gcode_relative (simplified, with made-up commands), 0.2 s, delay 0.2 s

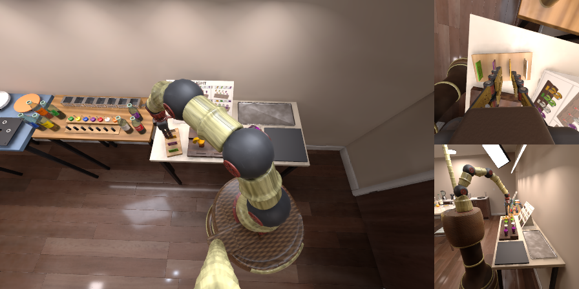R 638 255 108, 1 1 -100, 99 -14 1, 22. Camera 38 173 1039, 40 -17 -90, -37 -93 1

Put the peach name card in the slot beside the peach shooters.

G91 G1 X1.7 Y-0.6 Z-12.1
